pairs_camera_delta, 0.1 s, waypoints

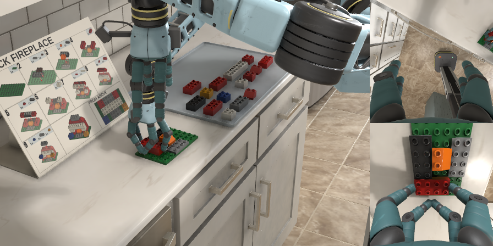R -97 58 1513, 1 88 48, 85 24 -47, 57, tips 18 -35 130, 19 38 131, -19 5 131, -19 -5 131. L -54 -48 1026, 2 87 49, 8 -48 87, 112, tips 19 66 131, 19 -66 131, -19 -66 131, -19 66 131. Base. Camera 1726, -1 -88 -48

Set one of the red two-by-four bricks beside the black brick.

R: position x=+1 y=+4 z=+1 rotation rx=+0.4 ry=-0.4 rz=-0.3 grip=-15 thumb thumb_x=+0 thumb_y=+29 thumb_z=-8 index index_x=+0 index_y=-45 index_z=-16 middle middle_x=+0 middle_y=-37 middle_z=-28 ring ring_x=+0 ring_y=+37 ring_z=-29 | L: position x=+0 y=+0 z=+1 rotation rx=-0.1 ry=+0.0 rz=+0.0 | base forward=+0 left=+1 turn_left=+0.0
